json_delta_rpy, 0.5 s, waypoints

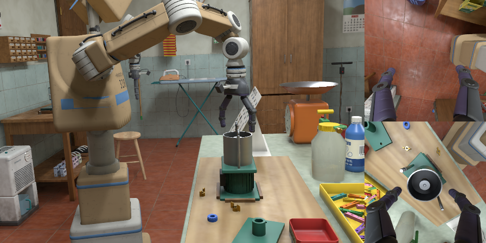R 445 -286 233, 0 0 -100, -50 86 0, 102, tips 0 -59 146, 0 59 147. L 166 714 231, 0 0 -100, 0 -100 0, 126, tips 0 75 146, 0 -74 147. Base. Camera 118 -1365 470, 14 97 -19, 99 -15 -5

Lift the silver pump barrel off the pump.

{"right": {"position": {"x": 0.7, "y": -0.3, "z": -13.8}, "rotation": {"roll": 0.2, "pitch": -0.1, "yaw": 0.1}, "thumb": {"thumb_x": 0.0, "thumb_y": -0.1, "thumb_z": 0.0}, "index": {"index_x": 0.0, "index_y": -0.8, "index_z": -0.8}}, "left": {"position": {"x": 0.2, "y": 0.0, "z": 0.0}}}
